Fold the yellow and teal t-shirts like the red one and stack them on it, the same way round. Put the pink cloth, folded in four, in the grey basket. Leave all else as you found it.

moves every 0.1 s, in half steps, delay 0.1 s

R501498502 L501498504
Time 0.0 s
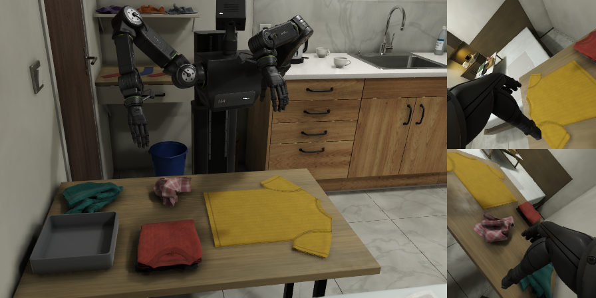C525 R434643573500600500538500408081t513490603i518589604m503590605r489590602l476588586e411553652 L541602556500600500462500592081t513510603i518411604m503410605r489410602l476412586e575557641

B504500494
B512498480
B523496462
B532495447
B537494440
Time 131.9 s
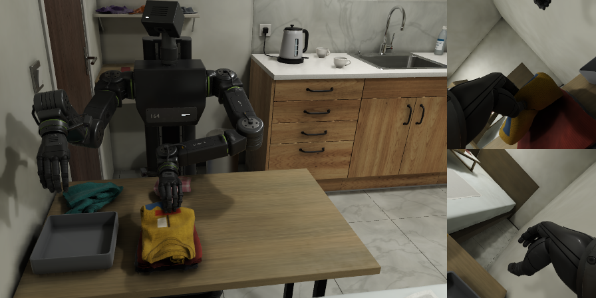C525 R411617450507597476528475407044t513511605i518568605m503568605r490569602l477570591e396624541 L464658487509576436489565575000t512462602i513449605m503450605r489455603l476453592e527631561

hold
hold
hold
hold
hold
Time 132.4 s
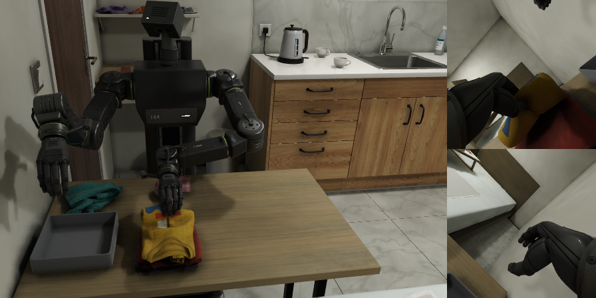C525 R412619448507597477528476407044t513511605i518568605m503568605r490569602l477570591e396624540 L464659485509576436489565576000t512462602i513449605m503450605r489455603l476453592e527631560

hold
hold
hold
hold
hold
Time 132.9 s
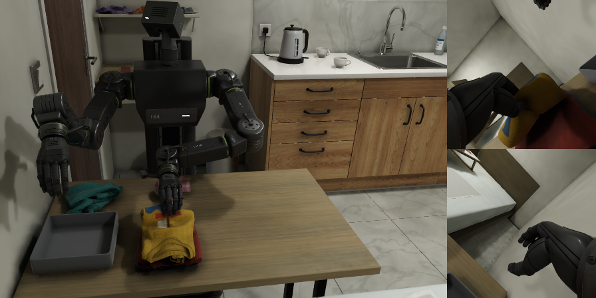C525 R412619448507597477528476407044t513511605i518568605m503568605r490569602l477570591e396624540 L464660485509576436489564576000t512462602i513449605m503450605r489455603l476453592e527631560

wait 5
L501500504
L501502504502500499500
L501506508504500501500
L501508510507500502500
L501514515509500501500
L501518516511500500500
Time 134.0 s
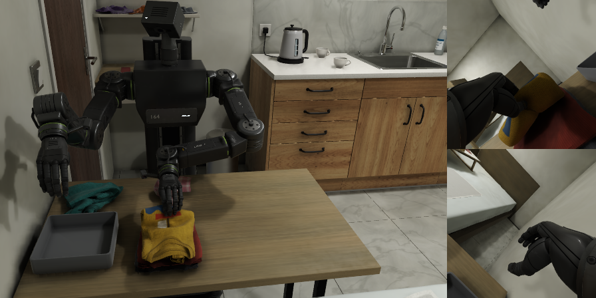C525 R412619448507597477528476407044t513511605i518568605m503568605r490569602l477570591e396624540 L464661485509578438489563577000t512462602i513449605m503450605r489455603l476453592e527631561

L501522516511500502500
L501524516513500502500
L501526516514498504500
L501526516515500501500
L503524514513500502500
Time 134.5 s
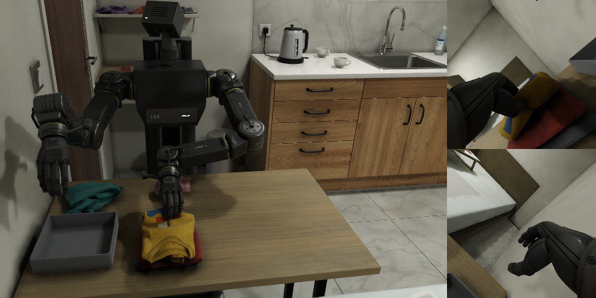C525 R412619448507597477528476407044t513511605i518568605m503568605r490569602l477570591e396624540 L464666488508583445488556582000t512462602i513449605m503450605r489455603l476453592e528633561

L501518510511500500500
L501514508507500502500
hold
L501506504503500501500
hold
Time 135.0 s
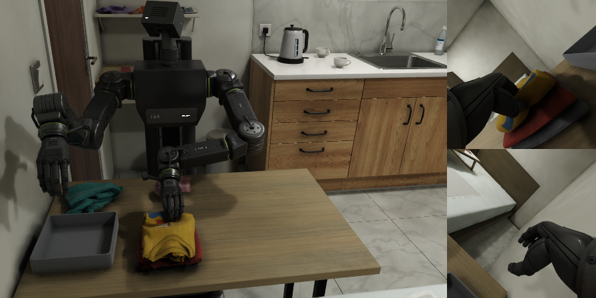C525 R412619448507597477528476407044t513511605i518568605m503568605r490569602l477570591e396624540 L464669490507586450488551585000t512462602i513449605m503450605r489455603l476453592e528634562

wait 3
L501500504
L501498508
L500498513503500501500e501494497
L496498518e502480493
L481498526505504502500e488424472
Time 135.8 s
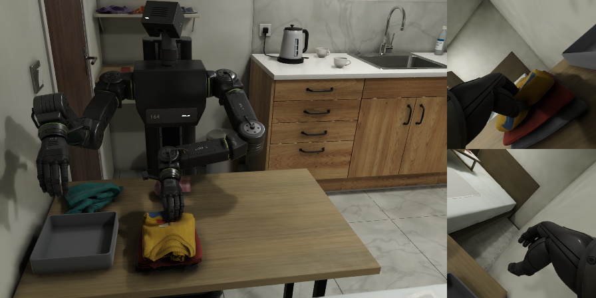C525 R412619448507597477528476407044t513511605i518568605m503568605r490569602l477570591e396624540 L464669491507587451487550586000t512462602i513449605m503450605r489455603l476453592e528634562

L494498525504502501500t504479489i503517494e480366460
L504498518506498500500t503482491i503515495m500506497e482368466
L516498509t503484492i503514495m500506498e487412481
L514498504t501489495i502511496m500504498r500499499l500499500e491460493
L508498499t499501500i501505499m501500500r500496499l500496500
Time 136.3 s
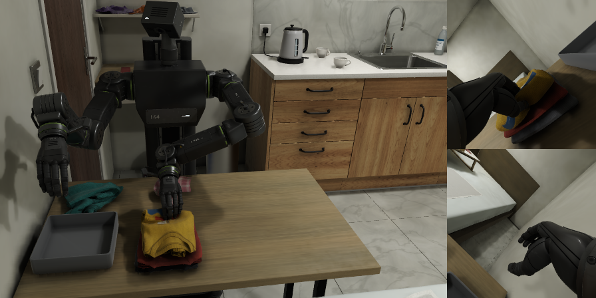C525 R411619448507597477528476407044t513511605i518568605m503568605r490569602l477570591e396624540 L463669494506588453487548587000t514463602i517449605m503451605r489455603l476453592e526616557

Lt498510502i501499500m500497501r500493499l500494500
L502496495t498510502r500494500l500494500
L502496495t498513502i500495500m500494501r500492500l500493500
L502496495t499508501i500498500m500497500r500497501l500497500
L502496495t500508500i500494500m500494500r500494500l500494500
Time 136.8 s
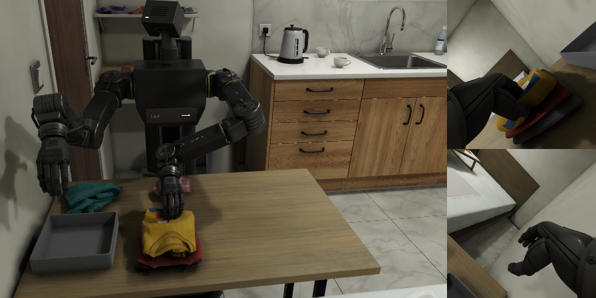C525 R412619448507597477528476407044t513511605i518568605m503568605r490569602l477570591e396624540 L464669494507588454487547587016t513475605i518447605m503447606r489446602l476445592e525614557

L503496497500502500500t500503500i500499500m500499500r500499500l500498500
L506496498498506501500t500506500i500495500m500495500r500495500l500495500
L509498501497512499500i500498500m500498500r500498500l500498500
L518500504496516499500t500506500i500496500m500496500r500496500l500496500
L528500507496520499500i500498500m500498500r500498500l500498500
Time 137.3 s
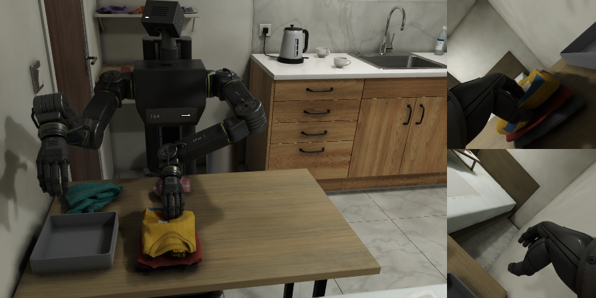C525 R412619448507597477528476407044t513511605i518568605m503568605r490569602l477570591e396624540 L464669493505588453490548587027t513481605i518442605m503442605r489441602l476440592e527614557

L534500507496524499500t499505500i500498500m500498500r500498500l500498500
L537500508496524499500
L537500508494524502500e554488521
L535500509494524502500t498502500e553492524
L532500508494524502500t498501500e548494523
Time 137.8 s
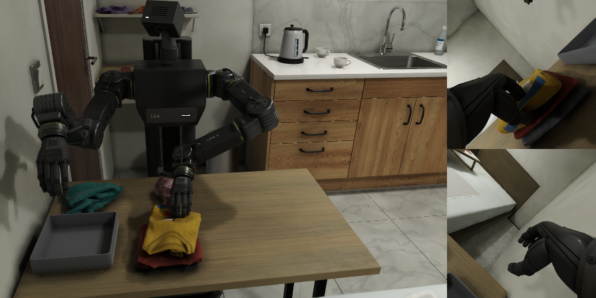C525 R412619448507597477528476407044t513511605i518568605m503568605r490569602l477570591e396624540 L470669494498586450503550586032t513485604i518440605m503440605r489439602l476438592e536612560

L529500509496522501500t498500500e544496523
L526500508496520499500
L520500508497516499500t499499500
L515498505498512501500
L510498505
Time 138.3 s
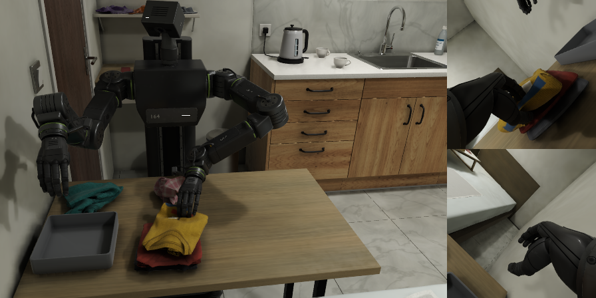C525 R412619448507597477528476407044t513511605i518568605m503568605r490569602l477570591e396624540 L475669495491585448515553584031t512483604i518440605m503440605r489439602l477438592e545611564

Lt499499500
hold
Lt500499500
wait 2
L500498500m500499500r500499500l500499500
L501498497t500502500i500498500m500498500r500498500l500498500
L501496496
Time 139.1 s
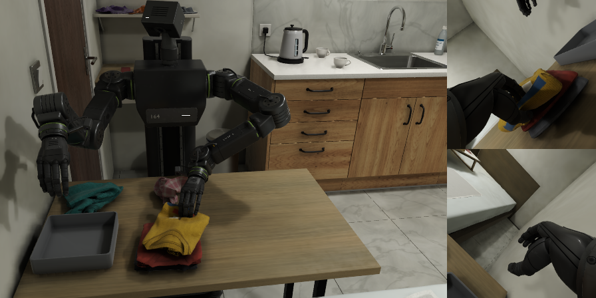C525 R412619448507597477528476407044t513511605i518568605m503568605r490569602l477570591e396624540 L476669495489585448517553583030t512482604i518439605m503439605r489439602l477437592e547611566

L500496494t500503500i500497500m500498500r500498500l500498500
L499494492t500504500i500497500m500497500r500497500l500497500
L499494492t500504500
L499492492t500506500i500496500m500496500r500496500l500496500
L497492492i500498500m500498500l500498500
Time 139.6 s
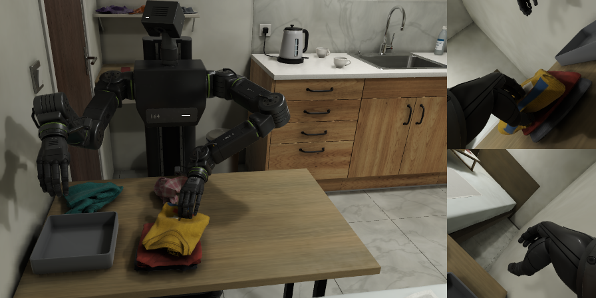C525 R412619448507597477528476407044t513511605i518568605m503568605r490569602l477570591e396624540 L476668493489585448517553583039t513487604i518435606m503435605r489435602l476433592e547611565

L497492492t500507500i500495500m500495500r500495500l500495500
Lt500504500i500498500m500497500r500497500l500497500
Lt500507499i500494500m500494500r500494500l501496500
L500496500
hold
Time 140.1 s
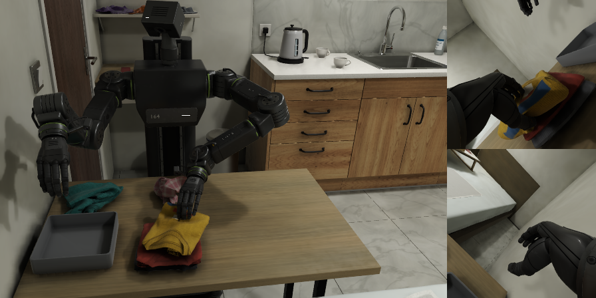C525 R412619448507597477528476407044t513511605i518568605m503568605r490569602l477570591e396624540 L476667492489585448516553583053t513495604i518429606m503429605r489429602l477428592e546610565

Lt500504500i500497500m500497500r500497500l500496499
hold
L502498506500502500500
L503500516500504500500l500499500
L506502530500506500500t500501500
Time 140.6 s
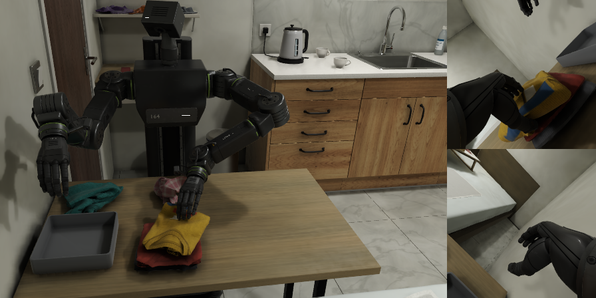C525 R412619448507597477528476407044t513511605i518568605m503568605r490569602l477570591e396624540 L476667492489585448517553583061t513499604i518426606m503426605r489425602l477423591e546610565

L508502542500506500500t499500500e522496514
L510502547500508500500t500499501i500499500r500501500l500502501
L511500549500510500500t500493501i500502500m500501500r500506500l500506501
L511500551500512500500t500496501i500501500r500501500l500502501
L513498549500514500500t500494500r500504500l500503500
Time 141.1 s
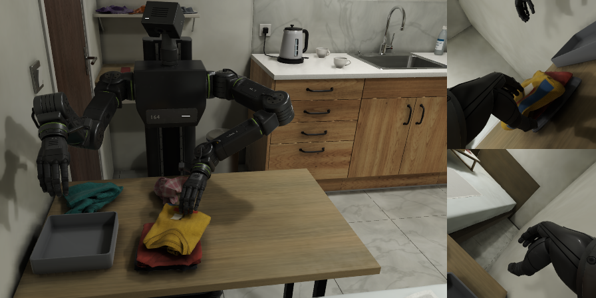C525 R412619448507597477528476407044t513511605i518568605m503568605r490569602l477570591e396624540 L477667500486585449521553582058t513496605i518426606m503426605r489428602l477427592e551610568

L516496545500514500500t500489499i499505500m500503499r500497500l500499500
L519498536500516500500t501484499i499508500m500505500l500498499
L523496528500518500500t500504500i500499500m500499500
L528496520500522500500e538490536
L531496517500524500500l500501500e538488537
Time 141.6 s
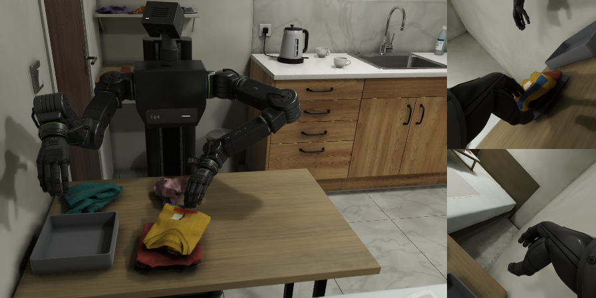C525 R412619448507597477528476407044t513511605i518568605m503568605r490569602l477570591e396624540 L480667507481585450530553579046t513487605i517430606m503428605r489426602l477425591e558610574

L535496515500524500500l500501501e537488538
L536496513500522500500
L534496512500518500500
L529496509500514500500l500499500
L521496505500512500500
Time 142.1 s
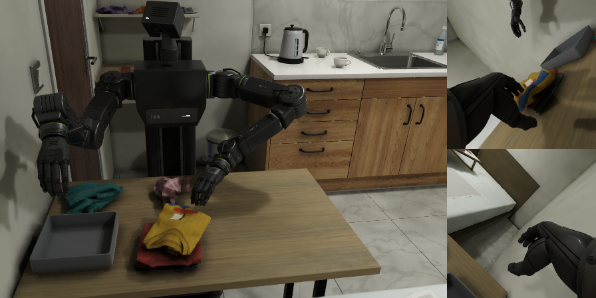C525 R412619448507597477528476407044t513511605i518568605m503568605r490569602l477570591e396624540 L487666510474585453541553574056t513495605i518427606m503426605r489426602l477426592e565608581

L514496504
hold
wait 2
L501500502
hold
hold
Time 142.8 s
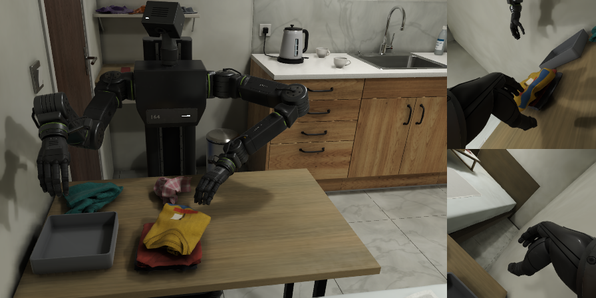C525 R412619448507597477528476407044t513511605i518568605m503568605r490569602l477570591e396624540 L489666510472585455544553572057t513495605i518427606m503426605r489426602l477425592e568608584

hold
hold
hold
L498498501
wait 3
B499504500
B498516500
B495532500
B493545500
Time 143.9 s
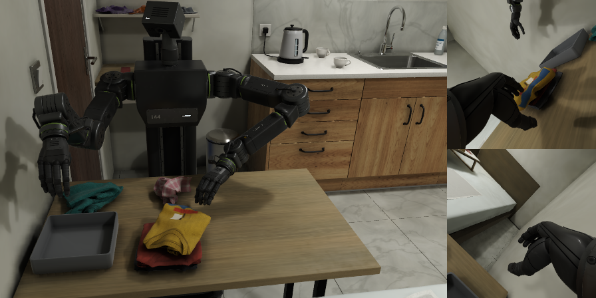C525 R413619448507597477528476407044t513511605i518568605m503568605r490569602l477570591e399624541 L490666510473585455544553572057t513495605i518427606m503426605r489426602l477425592e570608585

B492551500
B493550500
B494542500
B496528500
hold
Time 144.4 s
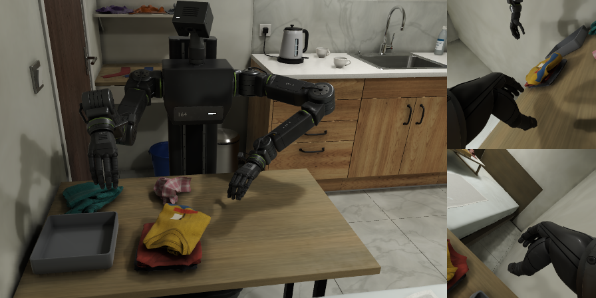C525 R439618456506597477528476407044t513511605i518568605m503568605r490569602l477570591e423624548 L516666518472585455544553572057t513495605i518427606m503426605r489426602l477425592e594608592

hold
hold
hold
hold
hold
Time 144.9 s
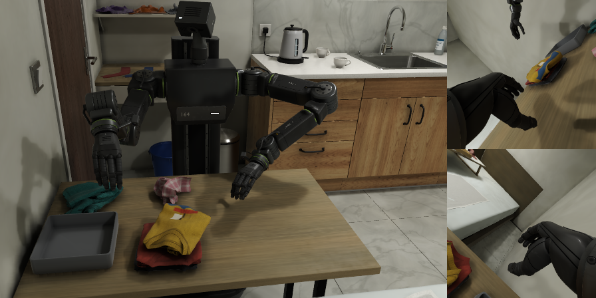C525 R439619456507597477528476407044t513511605i518568605m503568605r490569602l477570591e425624549 L517666518472585455544553572057t513495605i518427606m503426605r489426602l477425592e596608593

hold
hold
hold
hold
hold
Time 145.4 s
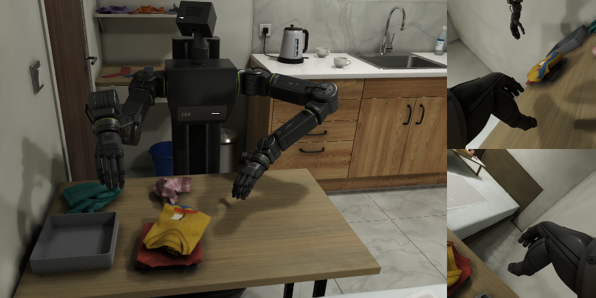C525 R440619457507597477528476407044t513511605i518568605m503568605r490569602l477570591e425624549 L518666519472585455544553572057t513495605i518427606m503426605r489426602l477425592e596608593

R501498508 L498498501
R501500515e482508504 L496498501
R502502525497502499500e456518509 L492498501
R504506537496502499500t500499500i500501500m500501500e436528516 L487498500
R510512552493504498500e421538523 L482496498
R515518567493502498500r500501500l500501500e418544531 L479496495500502500500
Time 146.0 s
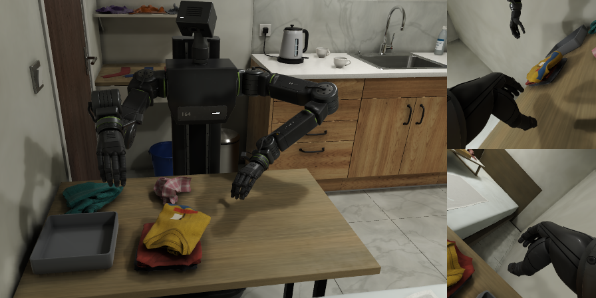C525 R441619460507597475527474407045t513511605i518568605m503568605r490569602l477570591e420627550 L517666518472585455544553572057t513495605i518427606m503426605r489426602l477425592e596608592

R519526578492502496500t500499500m500501500e418548537 L476496491
R521530584492502496500t500498500i500501500m500501500l500501500e423548542 L472496493
R519534586492504496500l500501500e422540544 L471496491500502500500
R521536586492504496500i500501500m500501500r500501500e423530546 L471498491
R521538584492504496500i500501500e421516547 L471498489500502500500
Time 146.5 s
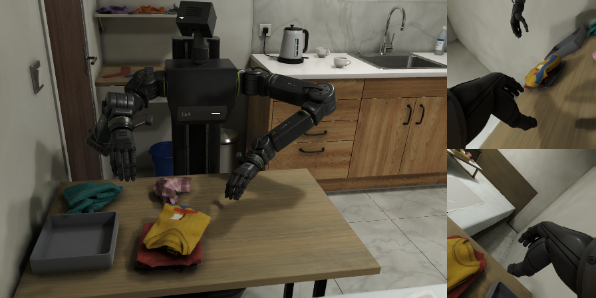C525 R444624474507595469523468408048t512509605i518569605m503569605r490570602l477572591e404636557 L512665517472585455545553572057t513495605i518427606m503426605r489426602l477425592e593607589

R522540581492504496500t500499500i500501500m500501500r500501500l500501500e423506546 L473498488
R521542578490504497500i500501500m500501500r500501500e427498545 L472498486
R522546575490504497500t500499500i500501500m500501500r500501500l500501500e433490540 L474498486500502500500
R522548571490504497500i500501500m500501500r500501500e439486538 L474498486
R521548567492504496500t500499500i500501500m500501500r500501500l500501500e450494534 L475498488
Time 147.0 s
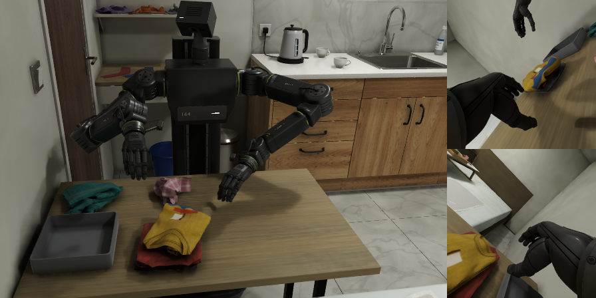C525 R449632489507592462520462410050t512508605i518570605m503570605r489571602l477573591e389637566 L506665514471585456546553572057t513495605i518427606m503426605r489426602l477425592e588607584

R520550565492504496500t500499500i500501500m500501500r500501500e467508533 L474498486498502501500
R521552560492504496500t500498500i500501500m500501500r500501500 L476498485
R522552558490504497500t500499500i500501500m500501500 L476498485
R523556553491504499500t500499500i500501500m500501500r500501500 L478500484
R522560550491506499500m500501500 L475502483
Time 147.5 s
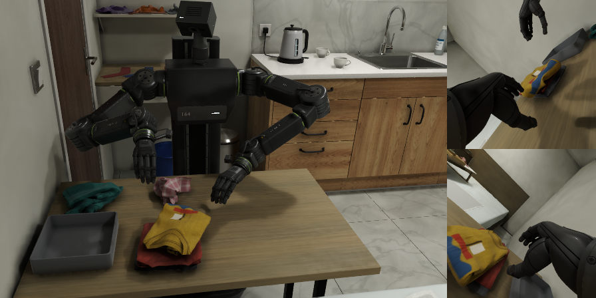C525 R453642500508590456516456412053t512507605i518572605m503572605r489572602l476574591e382639573 L501665511471585456546553571057t513495605i518427606m503426605r489426602l477425592e584608580

R523564547493506498500t500499500i500501500m500501500r500501500l501499501 L477504483
R522568545493506498500 L476506481
R521572543493506498500t500499500i500501500m500501500r500501500l500501500 L478508480
R521572541491504499500 L480510479
R519570536491504499500t500499500i500501500m500501500r500501500l500502499e509538526 L483508481
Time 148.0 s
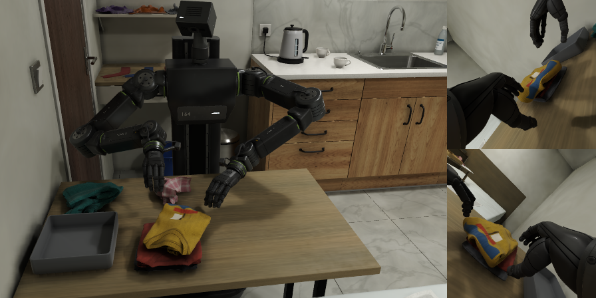C525 R457655509507587451512451414054t512506605i518573605m503573605r489573602l477574592e383648579 L497667507470585456546553571057t513495605i518427606m503426605r489426602l477425592e579609577

R516562528494504500500 L484508484
R514550523496504499500 L487506486
R512538515 L492504490
R508526512 L495502493
R505514507498500501500
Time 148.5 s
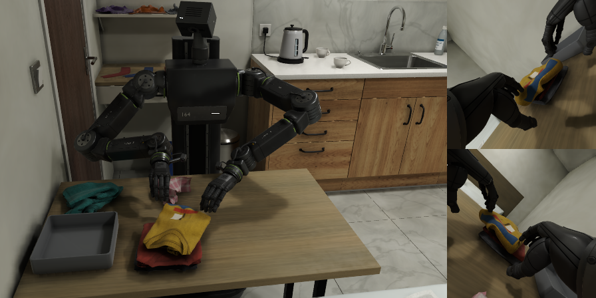C525 R460666513506585448510448415056t512506605i518573605m503573605r489574602l478573592e385654584 L494668503471585456546553571057t513495605i518427606m503426605r489426602l477425592e576611574

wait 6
R500498500
hold
hold
hold
hold
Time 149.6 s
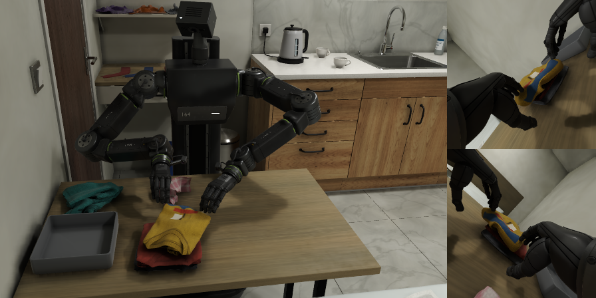C525 R460668513506585447510447416056t512506605i518573605m503573605r489574602l478573592e385655584 L494668503471585455546553571057t513495605i518427606m503426605r489426602l477425592e575611574

hold
R499500503
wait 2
R500498500 L498498501
R501496497t500498500i500501500m500501500r500501500l499504499 L499498498498500501500i500499500l500499500
R502492493497500499500 L498498494496500501500
R505490490496500499500t500498500i500502500m500502500r500502500l499504499 L497498492495500504500t500501500i500499500m500499500r500499500l500499499
R505488485493500498500 L496498489491500505500
R506488481t500498500i500502500m500502500r500502500l500502499 L495498485489500506500i500499500r500499500l500499500
